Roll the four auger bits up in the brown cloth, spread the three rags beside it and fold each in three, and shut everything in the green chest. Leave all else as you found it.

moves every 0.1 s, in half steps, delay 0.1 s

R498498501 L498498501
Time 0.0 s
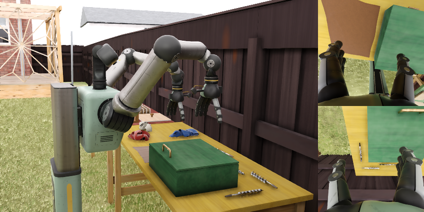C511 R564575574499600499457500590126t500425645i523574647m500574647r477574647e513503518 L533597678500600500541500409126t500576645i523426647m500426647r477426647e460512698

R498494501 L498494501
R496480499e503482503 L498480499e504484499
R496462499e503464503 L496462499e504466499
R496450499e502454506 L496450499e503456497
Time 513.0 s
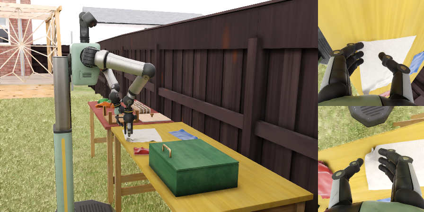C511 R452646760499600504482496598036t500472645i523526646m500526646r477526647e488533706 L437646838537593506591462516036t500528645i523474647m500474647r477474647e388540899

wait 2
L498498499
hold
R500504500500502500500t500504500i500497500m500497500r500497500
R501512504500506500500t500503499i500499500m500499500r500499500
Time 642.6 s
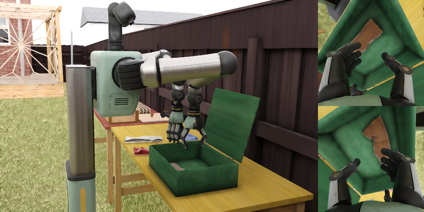C511 R550616600500600500400500499048t500465645i523532647m500531647r477531647e568515536 L532616629501600500541500591049t500535645i523469647m500469647r477468647e510513692

R517484508500516500500t500501500i500499500m500499500r500499500e494478510 L503484503500464500500t500499500i500501500m500501500r500501500
R517484508500514500500t500501500m500501500r500501500e494476510 L503484503500466500500t500499500
R515484511500514500500i500502500e496482507 L501486504500464500500e498484499
R517486508499516498500r500501500e497488505 L501486504500462500500i500499500m500499500r500499500e497474497
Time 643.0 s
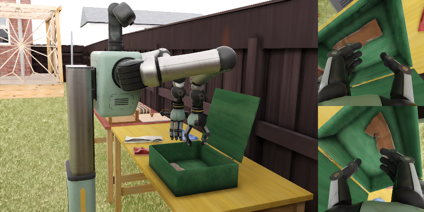C511 R554613603499600500401500511045t500467645i523530647m500530647r477530647e567510537 L533613630501600500515500599045t500533645i523470647m500470646r477470647e509510692

R517486508501516498500 L503486503500464500500e497480497
R517488508502516499500 L503488503500464500500
R517488508500514500500 L503490503500464500500
R517490508500516500500 L503490503500464500500
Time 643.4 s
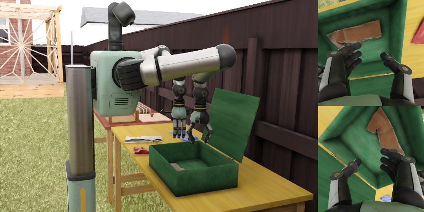C511 R558611604500600500403500522046t500467645i523531647m500531647r477531647e567509538 L534611631500600500487500599046t500532645i523469647m500469646r477469647e508508693

R517490508500516500500 L503490503502464499500
R515492509500516500500 L501492502502464499500
R515492509500514500500 L501494502499464498500
R514494507500514500500 L501494502499464498500e497488497
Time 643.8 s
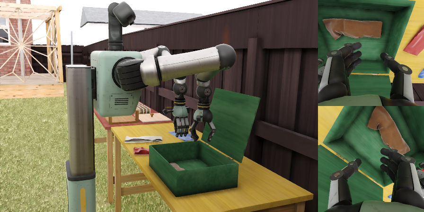C511 R562609606500600500406500534046t500467645i523531647m500531647r477531647e567509539 L535609632501600500461500592046t500532645i523469647m500469646r477469647e507508694

R512494507499516498500 L501496502500464500500e498474492
R512496505501516498500e498494507 L502496501500464500500
R512496505502516499500e496488509 L502496501500462500500
R512498505500514500500e497490511 L501498502500464500500
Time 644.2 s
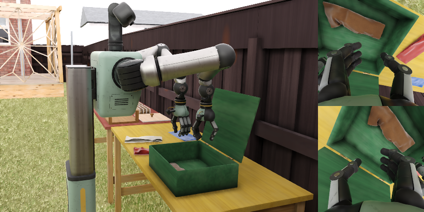C511 R565609608500600500410500545046t500467645i523531647m500531647r477531647e567508540 L535608632501600500437500578046t500532645i523469647m500469646r477469647e507505693

R510500506500514500500e497494511 L501500502500464500500
R508500506500516500500e498498509 L501502502499464498500
R507500504500514500500 L501502502499466498500
R502500501500508500500 L500500500500480500500
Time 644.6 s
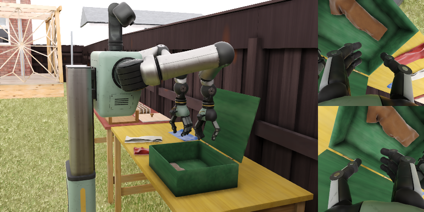C511 R567609609500600500416500554046t500467645i523531647m500531647r477531647e566507542 L536609633501600500419501558046t500532645i523469647m500469646r477469647e507507694

hold
hold
hold
B500501503
B502503512
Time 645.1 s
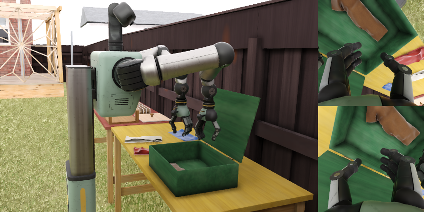C511 R567609610500600500417500555046t500467645i523531647m500531647r477531647e566507542 L536609633501600500417500556046t500532645i523469647m500469646r477469647e507507694

B503507525
B505510537
B506513548
B507517559
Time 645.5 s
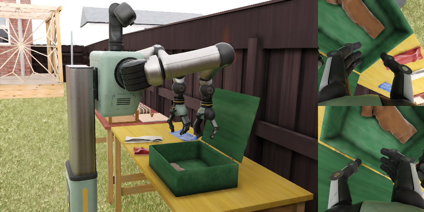C511 R565609623500600500412500548046t500467645i523531647m500531647r477531647e570507560 L531609644500600500413500549046t500532645i523469647m500469646r477469647e494507704

B507519565
R496498499 B508520572
B509521576
B509521576
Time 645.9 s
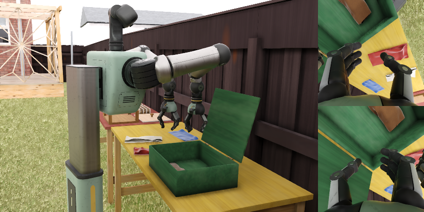C511 R553609656500600500404500529046t500467645i523531647m500531647r477531647e571507595 L516609669500600500405500530046t500532645i523469647m500469646r477469647e467507721

B508521575
B508520571
B507518564
B506515556
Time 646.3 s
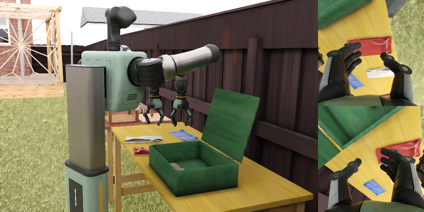C511 R533609687500600500400500507046t500467645i523531647m500531647r477531647e564507631 L494609692501600500400501509046t500532645i523469647m500469646r477469647e436507731

B505513547
B505509535
B503506522
hold
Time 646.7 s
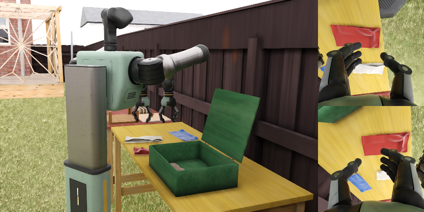C511 R519609703500600500400500494046t500467645i523531647m500531647r477531647e558507648 L479609703501600500400501496046t500532645i523469647m500469646r477469647e419507734

hold
hold
hold
hold
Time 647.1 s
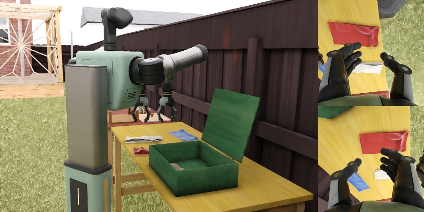C511 R518609703500600500400500494046t500467645i523531647m500531647r477531647e558507648 L479609703500600500400500495046t500532645i523469647m500469646r477469647e419507734

hold
hold
hold
L499498496
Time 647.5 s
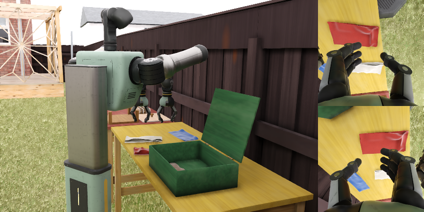C511 R518609703500600500400500494046t500467645i523531647m500531647r477531647e558507648 L479609703500600500400500495046t500532645i523469647m500469646r477469647e419507734

hold
R499502498 L499502498
R502520499 L500520500
R503538503 L501538502
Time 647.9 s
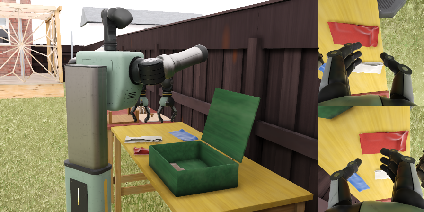C511 R518610703500600500400500494046t500467645i523531647m500531647r477531647e558508649 L479610703501600500400501495046t500532645i523469647m500469646r477469647e420508734

R505548505501500502500 L501546502
R507548504 L501548504499498498500
R507546502501500502500 L501548502
R505548503 L501546502
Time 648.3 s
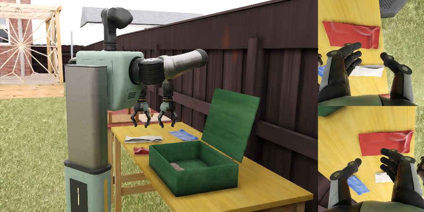C511 R520620705499600500400499494046t500467645i523531647m500531647r477531647e558515650 L479620704501600500400501494046t500532645i523469647m500469646r477469647e421516735

R505548503501500502500 L501546502501500498500e507526502
R503548503 L501548502
R505548503 L501548502
R505548503501498502500 L499548502
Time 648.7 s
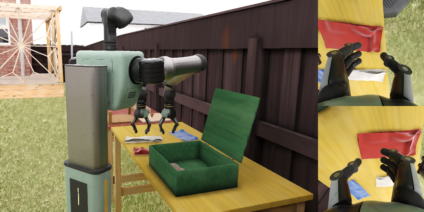C511 R521631706498600500400498494046t500467645i523531647m500531647r477531647e557522652 L480631705502600500400502494046t500532645i523469647m500469646r477469647e423522736

R505546505 L501546502501498498500
R505546503 L501546502
R504546501 L501544502499500498500
R503542503501500502500e488526509 L501542502499500498500
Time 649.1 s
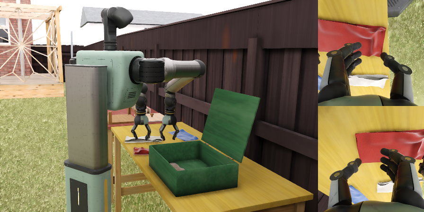C511 R522642707497600499400497493046t500467645i523531647m500531647r477531647e556530653 L480641706502600500400502493046t500532645i523469647m500469646r477469647e424530735

R502540501 L500540500e509526496
R502538499 L499538498e511522495
R499534498 L500534500e509520496
R499534498 L498534499
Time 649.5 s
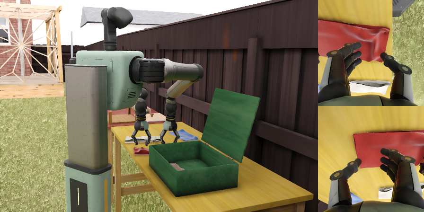C511 R523651707496600499400496493046t500467645i523531647m500531647r477531647e553535655 L480650706503600500400503493046t500532645i523469647m500469646r477469647e425535735

R499530498 L499530498
R499530498 L499530496
R499518498 L499518498
hold
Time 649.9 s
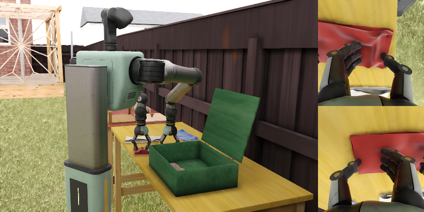C511 R523658707496600499400496493046t500467645i523531647m500531647r477531647e552539655 L480657706503600500400503493046t500532645i523469647m500469646r477469647e426539734

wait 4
L500498500
hold
hold
hold
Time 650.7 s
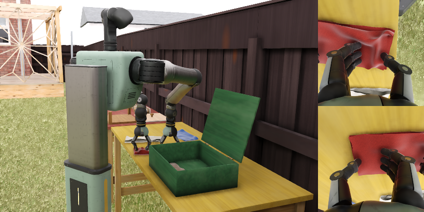C511 R523658708496600499400496493046t500467645i523531647m500531647r477531647e552539655 L480657707503600500400503493046t500532645i523469647m500469646r477469647e426539734

R498500499 L498500499
R498504499 L498502499
R498504499 L498504499
R499504498 L499506498
R499504498 L499504498
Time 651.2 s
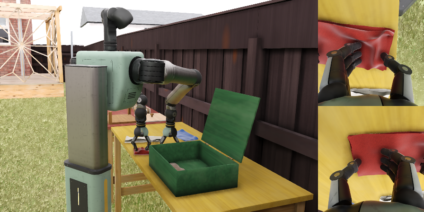C511 R522659708496600499400496493046t500467645i523531647m500531647r477531647e551540656 L480658707503600500400503493046t500532645i523469647m500469646r477469647e426540734

R499506498 L499504498
R499506498 L499504498
L499504498
R499506498500500500500
